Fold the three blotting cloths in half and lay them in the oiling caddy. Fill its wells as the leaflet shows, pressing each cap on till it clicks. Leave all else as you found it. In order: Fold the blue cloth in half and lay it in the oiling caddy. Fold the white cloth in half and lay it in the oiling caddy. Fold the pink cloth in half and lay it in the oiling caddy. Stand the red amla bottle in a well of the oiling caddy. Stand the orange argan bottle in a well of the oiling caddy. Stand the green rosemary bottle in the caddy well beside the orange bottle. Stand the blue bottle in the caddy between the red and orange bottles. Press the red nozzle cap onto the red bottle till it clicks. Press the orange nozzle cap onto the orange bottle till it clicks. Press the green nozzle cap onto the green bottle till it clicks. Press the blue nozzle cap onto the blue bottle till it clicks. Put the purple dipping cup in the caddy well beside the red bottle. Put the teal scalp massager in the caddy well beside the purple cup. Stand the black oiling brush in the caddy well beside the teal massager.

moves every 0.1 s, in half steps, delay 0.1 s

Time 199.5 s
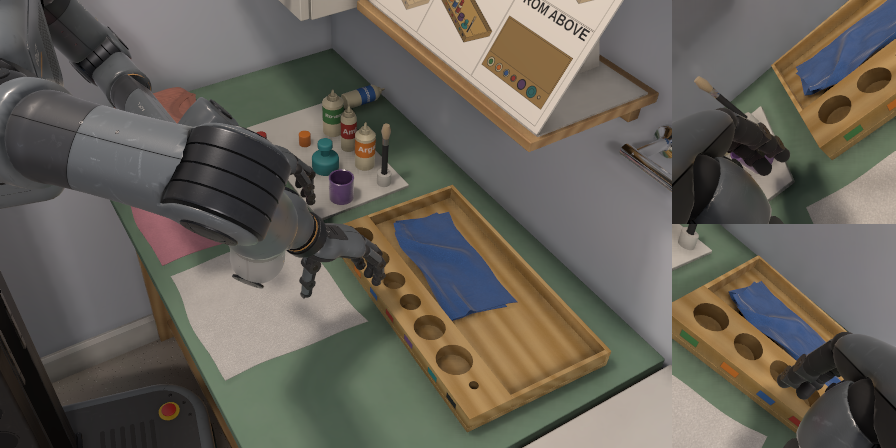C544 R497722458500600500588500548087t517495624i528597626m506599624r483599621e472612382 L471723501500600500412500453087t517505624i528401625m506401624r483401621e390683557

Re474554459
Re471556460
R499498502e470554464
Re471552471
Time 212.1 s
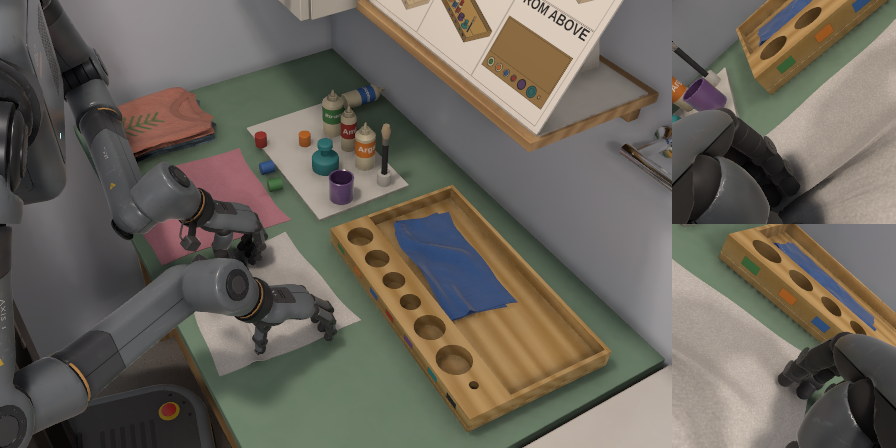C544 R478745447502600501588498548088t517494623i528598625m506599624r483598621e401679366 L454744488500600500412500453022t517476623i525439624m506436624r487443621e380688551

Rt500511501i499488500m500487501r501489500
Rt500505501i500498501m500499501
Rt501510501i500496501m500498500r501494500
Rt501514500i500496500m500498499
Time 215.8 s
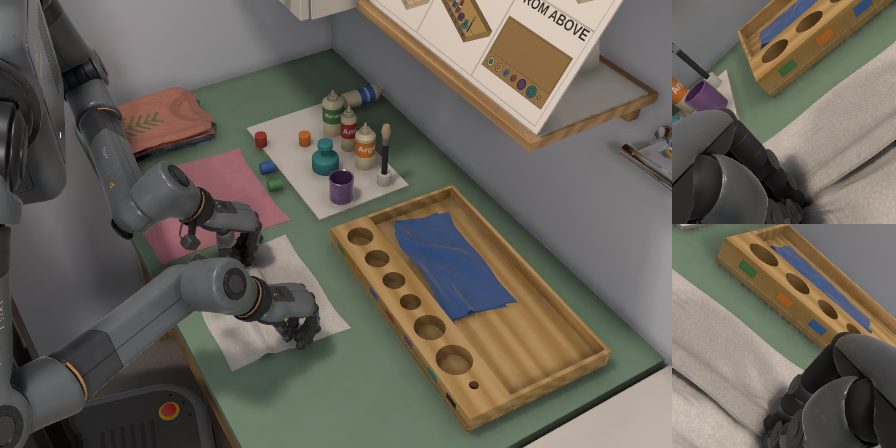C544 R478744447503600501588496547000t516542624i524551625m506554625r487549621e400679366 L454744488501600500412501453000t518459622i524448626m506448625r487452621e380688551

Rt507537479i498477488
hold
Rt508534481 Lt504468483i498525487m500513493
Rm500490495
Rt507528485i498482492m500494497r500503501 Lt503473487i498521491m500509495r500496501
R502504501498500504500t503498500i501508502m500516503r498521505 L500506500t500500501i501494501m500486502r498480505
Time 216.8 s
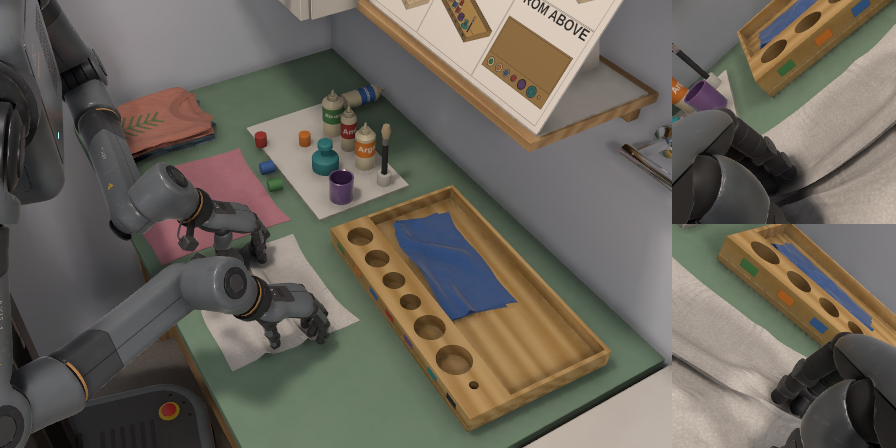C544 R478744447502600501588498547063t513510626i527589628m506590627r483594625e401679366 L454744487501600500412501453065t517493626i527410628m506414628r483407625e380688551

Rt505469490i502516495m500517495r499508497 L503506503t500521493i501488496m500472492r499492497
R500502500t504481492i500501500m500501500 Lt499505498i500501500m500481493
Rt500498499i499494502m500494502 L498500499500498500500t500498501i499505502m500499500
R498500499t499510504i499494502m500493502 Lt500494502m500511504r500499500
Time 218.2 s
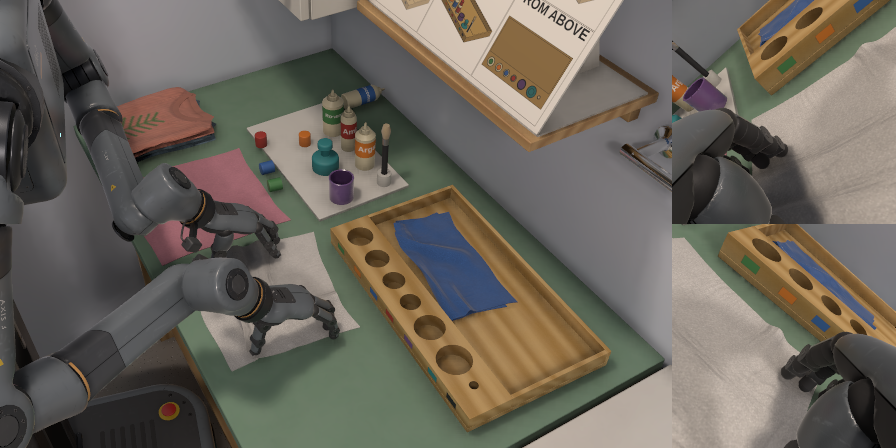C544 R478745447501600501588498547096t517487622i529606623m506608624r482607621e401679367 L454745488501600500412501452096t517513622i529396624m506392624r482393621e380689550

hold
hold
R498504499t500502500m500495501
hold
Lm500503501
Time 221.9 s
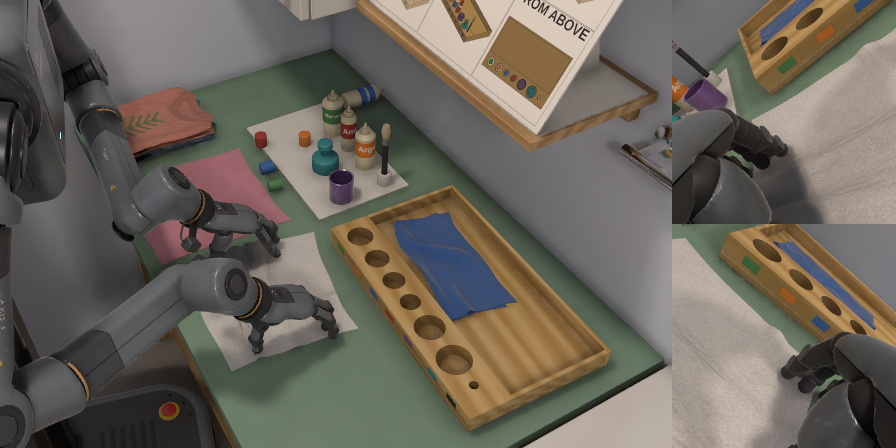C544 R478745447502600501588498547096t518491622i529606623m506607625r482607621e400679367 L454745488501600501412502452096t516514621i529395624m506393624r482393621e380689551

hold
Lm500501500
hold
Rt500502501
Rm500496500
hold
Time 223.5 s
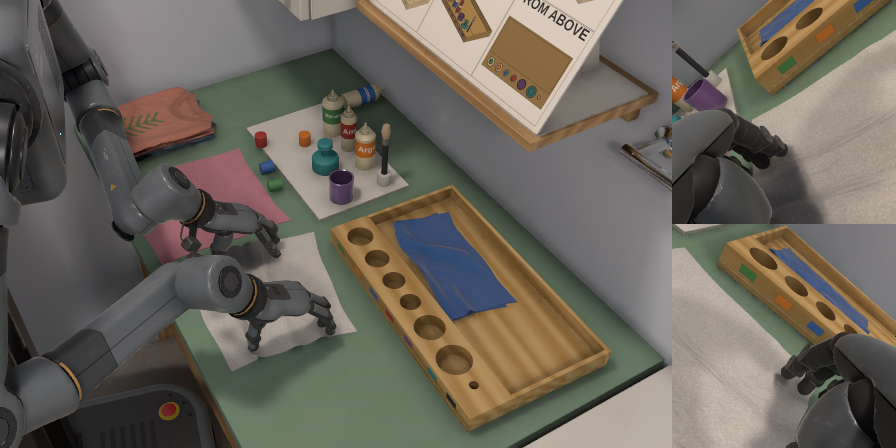C544 R476742447503600502588496547096t517488622i529606623m506605625r482607621e399678365 L454745488501600501412501452096t517513622i529395624m506393625r482393621e380689551

R469498492502500496500
R474502494
R486506497501500498500
R494512498
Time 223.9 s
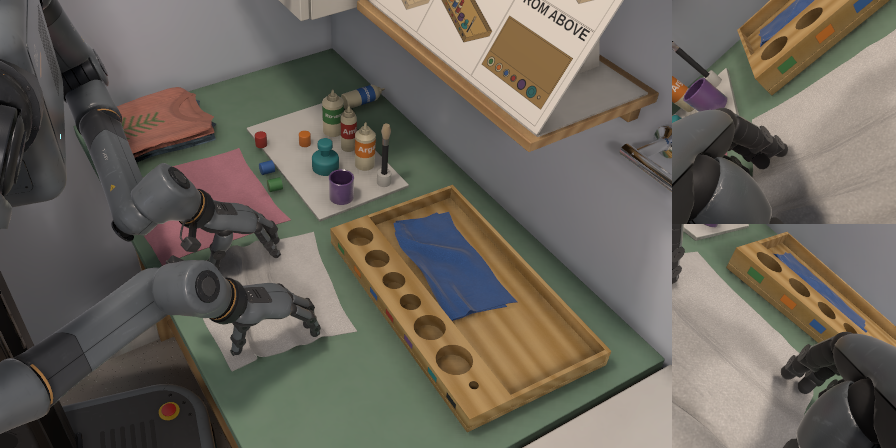C544 R470742445505600503588494547096t517487622i529606623m506607625r482607621e392676364 L454745488501600501412501452096t517513622i529395624m506393625r482393621e380689551

R498514499
R497510501
hold
R500502500
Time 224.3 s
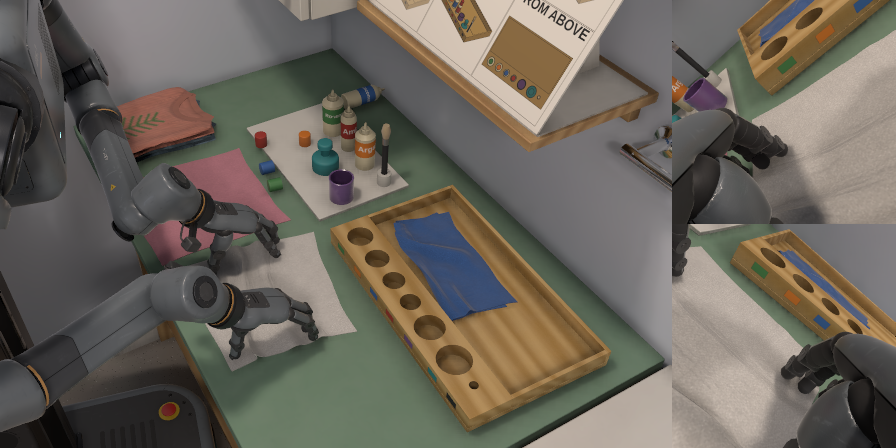C544 R470744445506600503588493547096t517487622i529606623m506607625r482607621e390676365 L454745488501600501412501452096t517513622i529395624m506393624r482393621e380689551

hold
Lt500499500
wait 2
Lt500499500
R500502500 Lt500498500
Rt501499500
R500502500 Lt500498500
Lt500498500
Lt500499501
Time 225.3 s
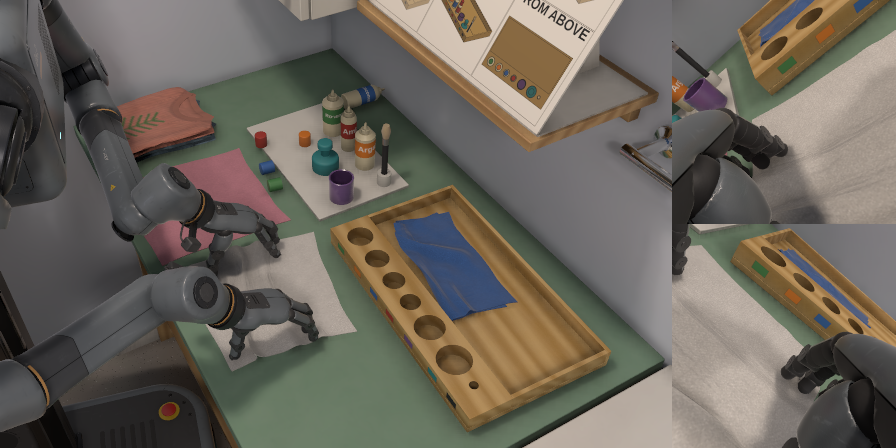C544 R470744445506600503588493547096t517487622i529606623m506607625r482607621e390676365 L454745488501600501412501452096t517511622i529395624m506393624r482393621e380689551

Lt500502501
Lt500503500
Rt500499500
R500502500 Lt500503499
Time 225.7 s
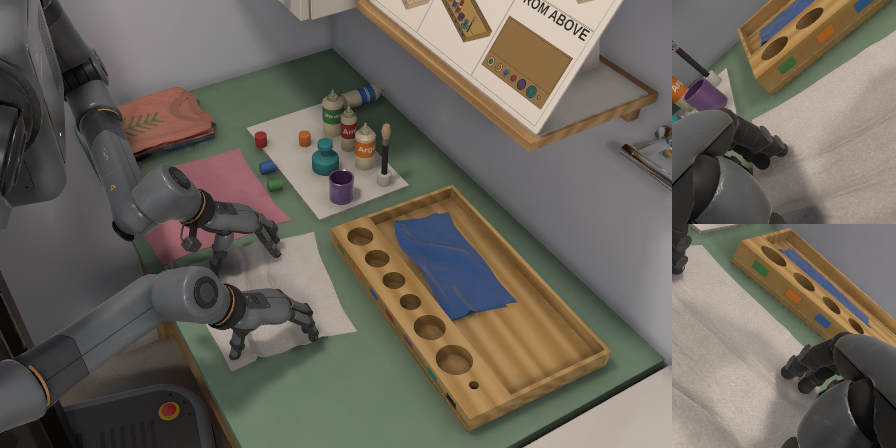C544 R470744445506600503588494547096t517487622i529606623m506607625r482607621e390676365 L454745488501600501412501452096t517511622i529395624m506393625r482393621e380689551

R500504500
hold
Lt499502499m500500501
hold
hold
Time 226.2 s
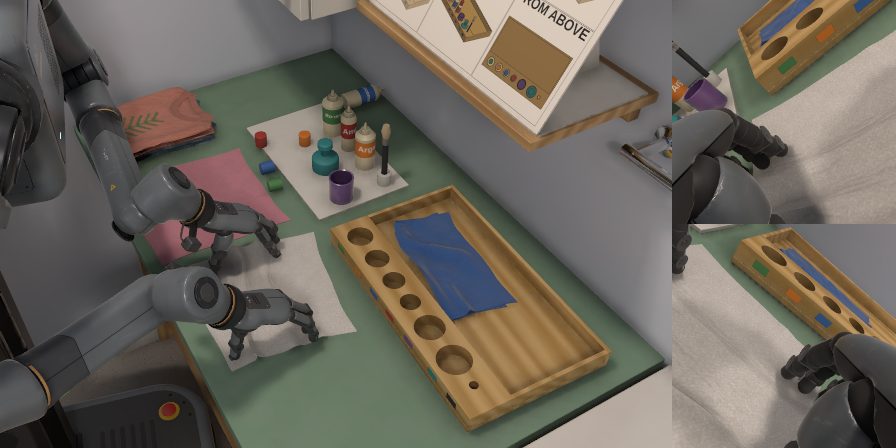C544 R470745445505600503588494547096t517487622i529606623m506607625r482607621e391676365 L454745488501600501412501452096t517513622i529395624m506393625r482393621e380689551

Lt500499501
hold
Lm500500499
hold
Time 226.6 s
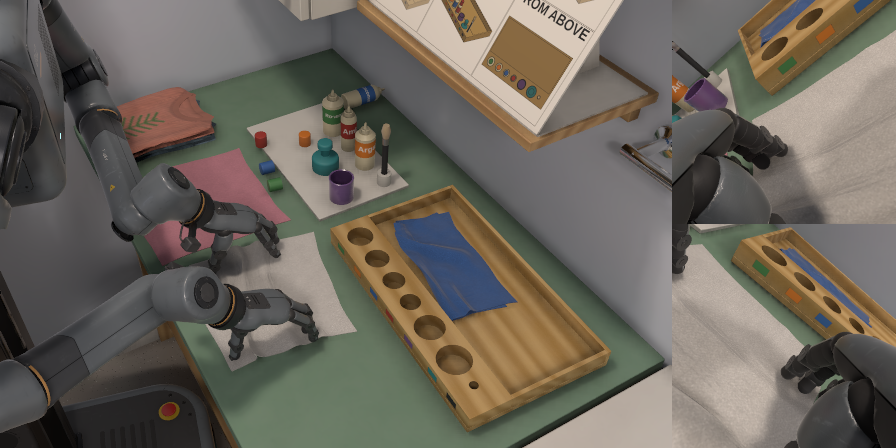C544 R470745445505600503588494547096t517487622i529606623m506607625r482607621e391676365 L454745488502600501412502452096t517514621i529395624m506393625r482393621e380689551

R500504500
R500506500t500501500
Lt500499501
Lm500501501
hold
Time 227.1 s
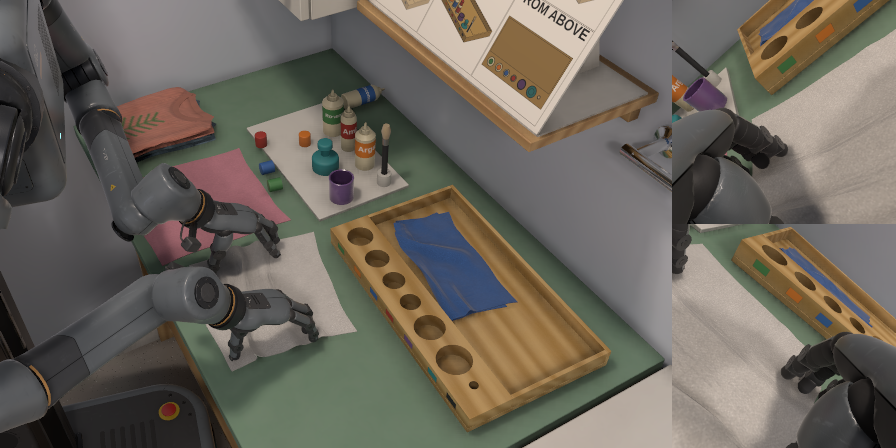C544 R470745445505600503588494547096t517486621i529606623m506607625r482607621e391676365 L454745488501600501412501452096t517514622i529395624m506393624r482393621e380689551

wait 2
Rt501502501
Rt501503501
R498504499
R496504498t501504501
R493504497
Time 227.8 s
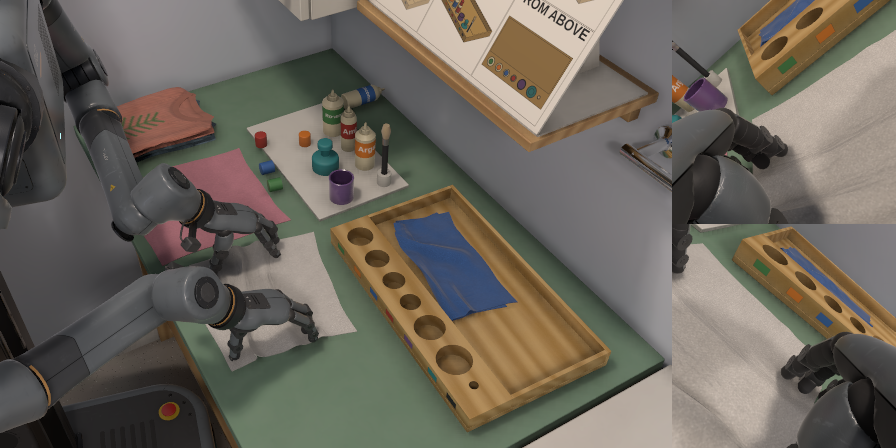C544 R470745445505600503588494547096t517487622i529606623m506607625r482607621e391676365 L454745488501600501412501452096t517513622i529395624m506393625r482393621e380689551

R491504496
R488506493t502502500
R486506492
R482506492
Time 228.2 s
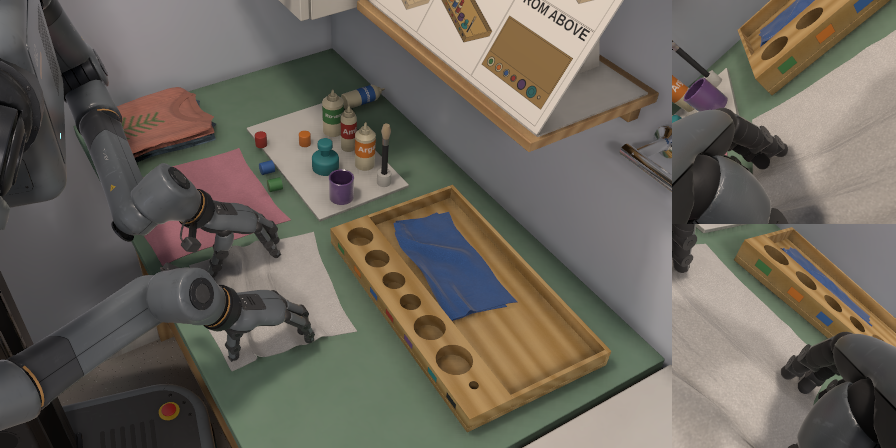C544 R468745444505600503588494548096t516492623i529606623m506607625r482607621e389675364 L454745488501600501412502452096t517513622i529395624m506393625r482393621e380689551

R482506492
R482508492t502496500
R480508490t502496500
R480508490 Lt501500499
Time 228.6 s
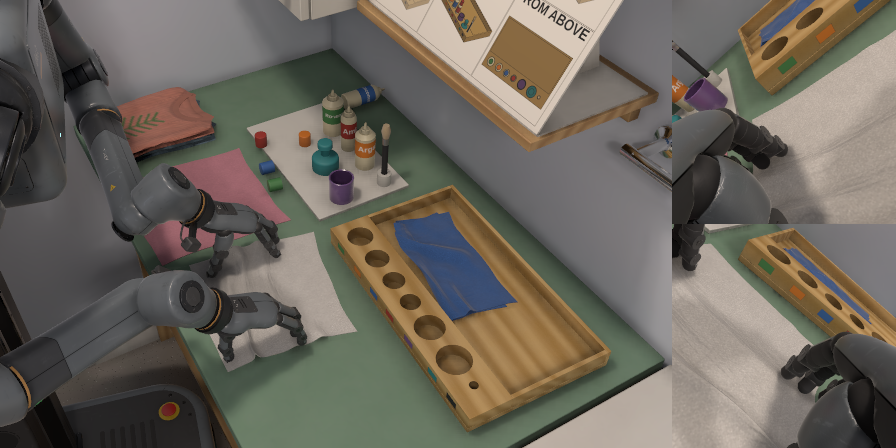C544 R465744443505600503588494548092t517498623i529606623m506607625r482607621e386674363 L454745488501600501412502452096t517513622i529395624m506393625r482393621e380689551

R484508491t503492499 Lt501501499
R487510495t503492498 Lt500501500
R491510496 Lt500500501
R491510496
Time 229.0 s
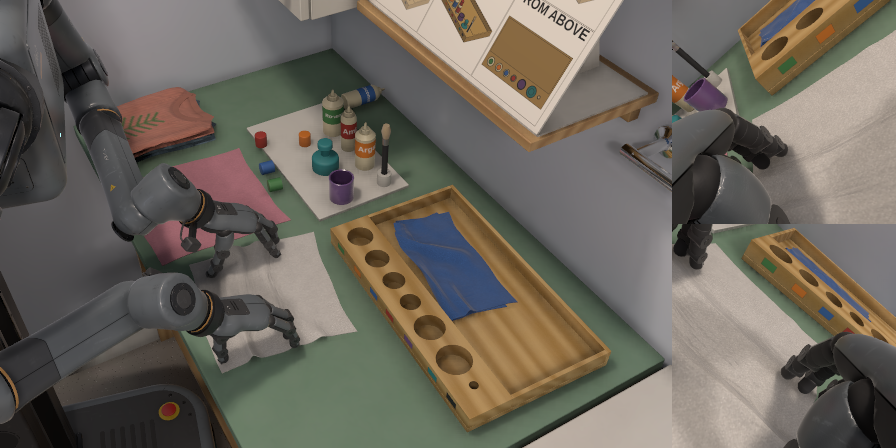C544 R462744442505600503588494548089t518500624i529606623m506607625r482607621e383672363 L454745488501600501412502452096t517513621i529395624m506393625r482393621e380689551

Rt503492499
hold
Lt500499500
hold
hold
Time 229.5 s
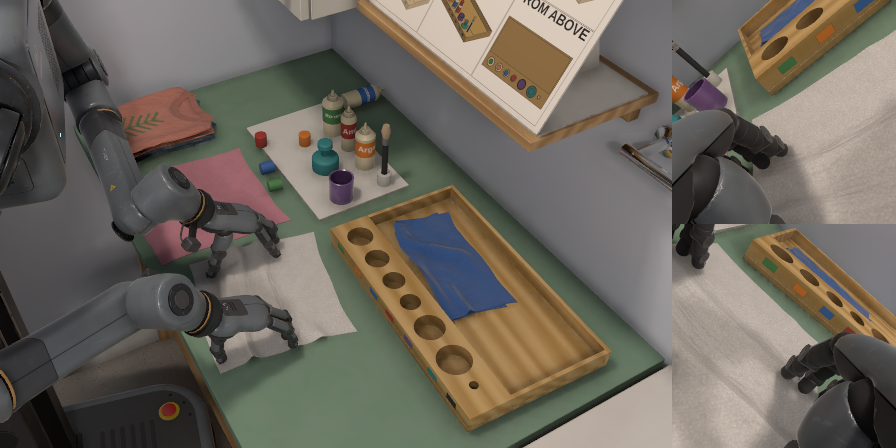C544 R462744441505600503588494548089t518500624i529606623m506607625r482607621e383672363 L454745488501600501412502452096t517514622i529395624m506393625r482393621e380689551

Lt499499501
hold
hold
hold
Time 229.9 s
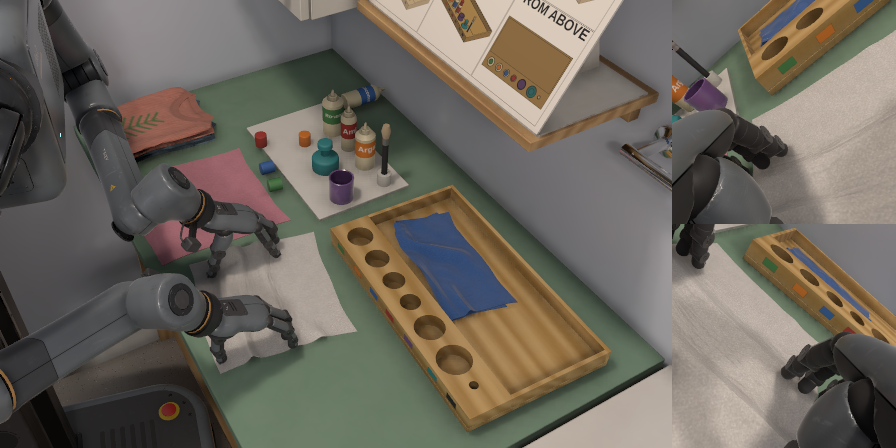C544 R462744441505600503588494548089t518501624i529606623m506607625r482607621e383672363 L454745488501600501412502452096t517513622i529395624m506393625r482393621e380689551

hold
Rt503491499
hold
Lt500501500
Rt503491498
hold
Lm500500499
Rt502492499
Rt502493499
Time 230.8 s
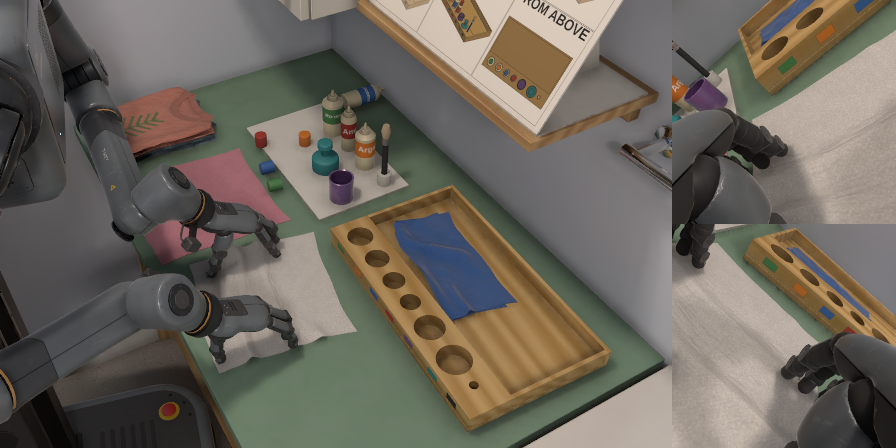C544 R462744441505600503588494548090t519499624i529606623m506607625r482607621e383672363 L454745488501600501412501452096t517513622i529395624m506393624r482393621e380689551

hold
Lt500499501m500500501
Lt500499500
hold
hold
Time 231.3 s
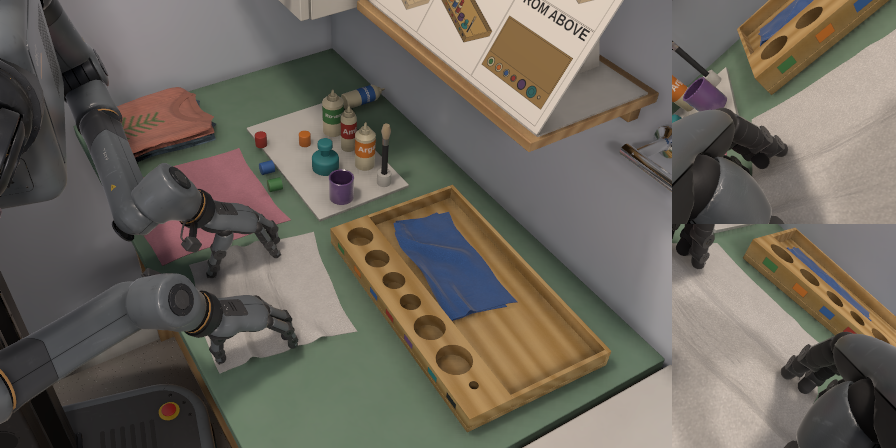C544 R462744441505600503588494548090t519500624i529606623m506607625r482607621e383672363 L454745488501600500412501452096t517513622i529395624m506393624r482393621e380689551

Rt502492499
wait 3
Rt501492498
hold
Lt500499500m500501501
R497508497t501493499 Lt500498500
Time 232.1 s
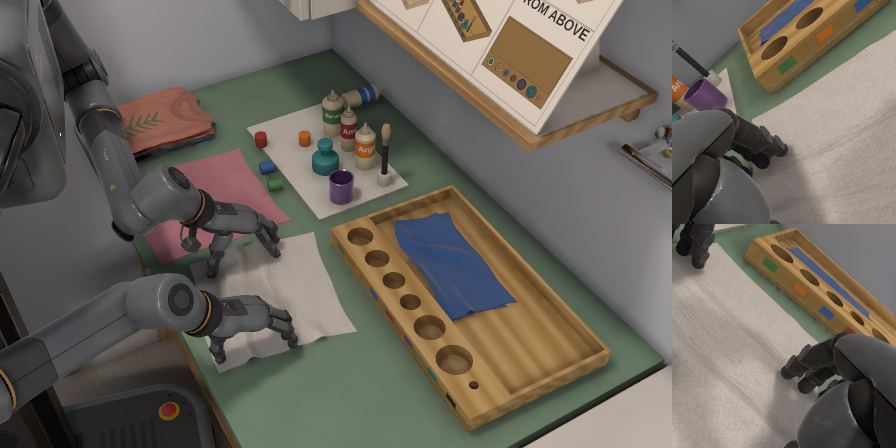C544 R462744441505600503588494548091t519499624i529606623m506607625r482607621e383672363 L454745488501600501412501452096t517513622i529395624m506393624r482393621e380689551

hold
Lt500500501
Rt501494499 Lt500502500
hold
hold
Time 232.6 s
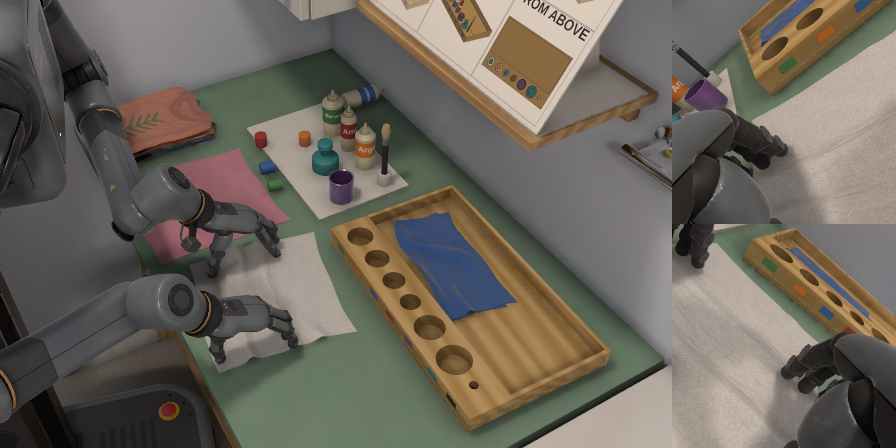C544 R462744441505600503588494548091t519499624i529606623m506607625r482607621e383672363 L454745488501600501412502452096t517513622i529395624m506393625r482393621e380689551

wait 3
Rt500494499
hold
R494508498
Lm500500499
R493508495
R490508494
R487508495
R487508495e490494498 Lm500500501
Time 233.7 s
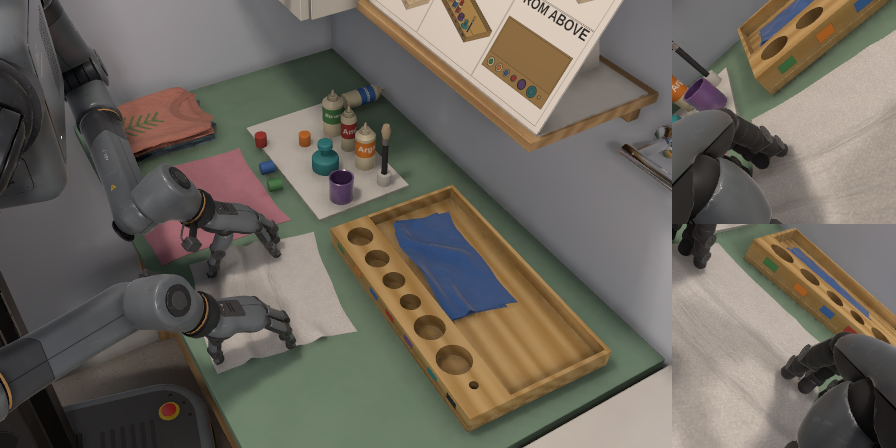C544 R461744441505600503588494548090t518500624i529606623m506607625r482607621e382672363 L454745488501600501412501452096t517513622i529395624m506393624r482393621e380689551

R487508495
R490508494
R490508494
R490508494
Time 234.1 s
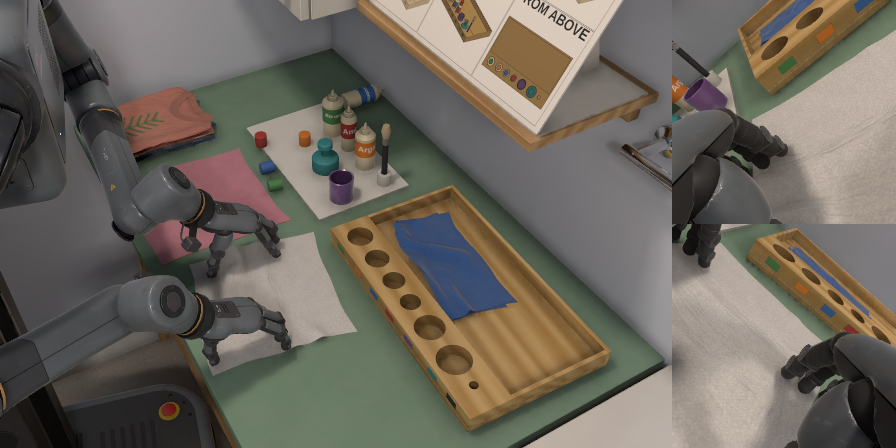C544 R459744440505600503588494548090t518500624i529606623m506607625r482607621e381670362 L454745488501600501412501452096t517513622i529395624m506393625r482393621e380689551

R491508496
hold
Rt501492499
R495508496
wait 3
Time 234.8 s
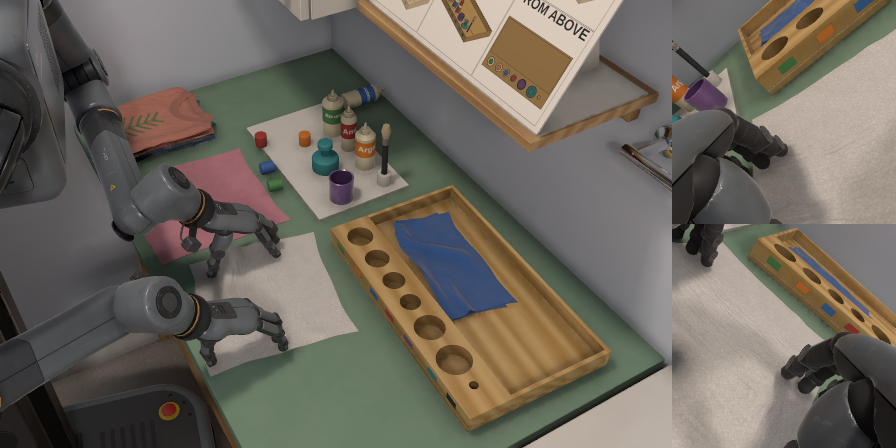C544 R458744440505600503588494548089t519501624i529606623m506607625r482607621e380670362 L454745488501600501412502452096t517513622i529395624m506393625r482393621e380689551

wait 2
Lt500500499
Rt501491498
Lt500499499
Lt500500501
Rt501492499
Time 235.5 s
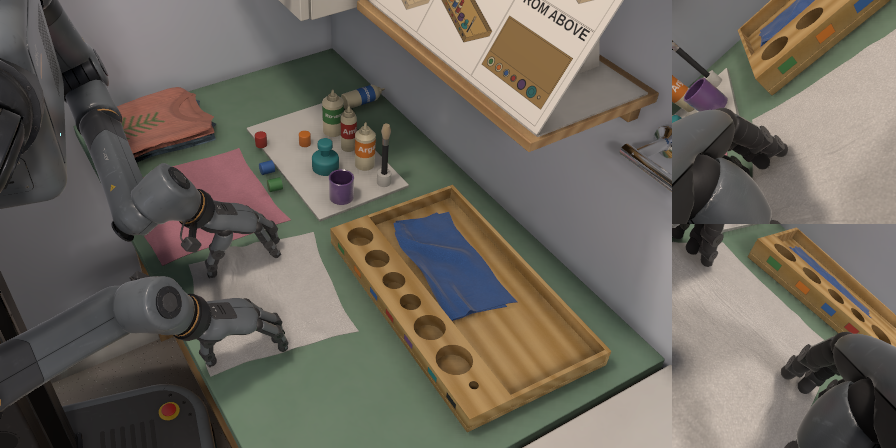C544 R458744440505600503588494548089t519500623i529606623m506607625r482607621e380670362 L454745488501600501412502452096t517512621i529395624m506393625r482393621e380689551

R496508498
hold
hold
hold
Lt500501500m500499500
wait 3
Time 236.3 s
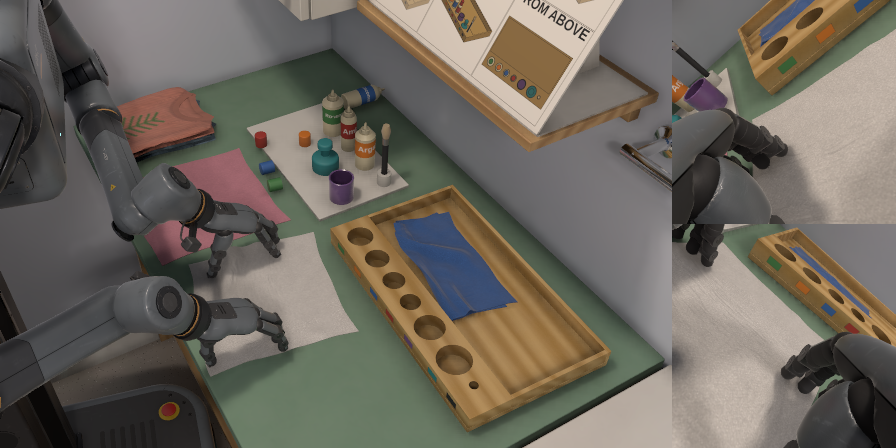C544 R458744440505600503588494548090t519500624i529606623m506607625r482607621e380670362 L454745488501600501412501452096t517513622i529395624m506393625r482393621e380689551

R496504498 L500498500
R496498498t500492499 L500492500
R498488499t500494499 L500486500
R503482499t499496499 L500484500m500501500
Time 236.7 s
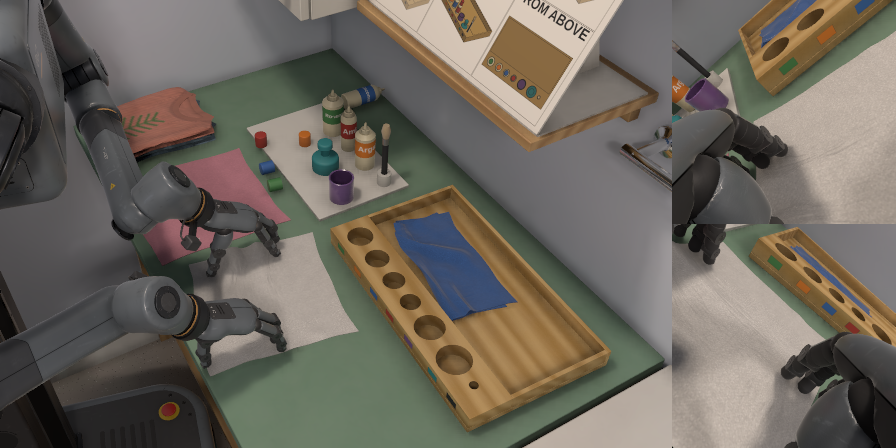C544 R457744440505600503588494548096t519494623i529606623m506607625r482607621e379670361 L454743488501600500412501452096t517513622i529395624m506392625r482393621e380689551

R506486500500504500500t498495499 L502486501500504500500
R507490503499508502500t498495499 L502490501500508500500
R505494504
L500498500500502500500
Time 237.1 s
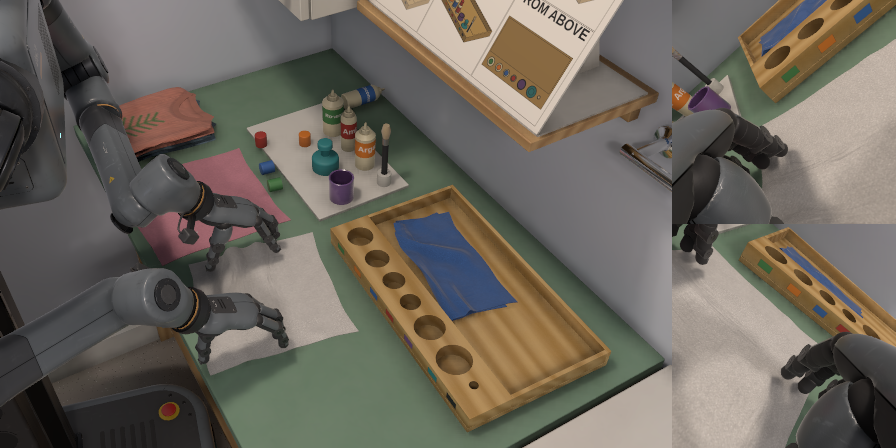C544 R458741440505600503589495544096t517488622i529606623m506607625r482607621e379670362 L454741488501600500411501455096t517513622i529395624m506393625r482393621e380688552

hold
hold
hold
hold
hold
